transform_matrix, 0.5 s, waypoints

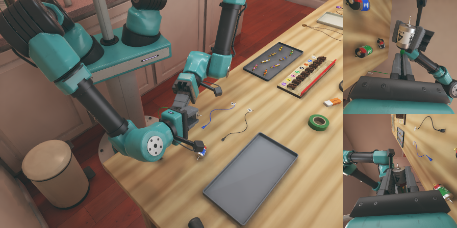R 636 49 880, -31 93 -20, 26 -12 -96, 27. L 579 38 874, 61 -77 -20, 2 -24 97, 3. Camera 1091 -230 1445, -63 29 -72, 48 88 -6
right matrix: 0.913 0.259 -0.315 0.636 0.355 -0.124 0.927 0.049 0.201 -0.958 -0.205 0.880; gripper: 0.027
left matrix: 0.793 0.017 0.609 0.579 0.594 -0.242 -0.767 0.038 0.134 0.970 -0.202 0.874; gripper: 0.003

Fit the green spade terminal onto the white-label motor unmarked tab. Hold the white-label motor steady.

right matrix: 0.909 0.255 -0.330 0.633 0.369 -0.121 0.922 0.046 0.195 -0.959 -0.204 0.880; gripper: 0.001
left matrix: 0.784 0.018 0.620 0.583 0.606 -0.242 -0.758 0.041 0.136 0.970 -0.200 0.875; gripper: 0.000
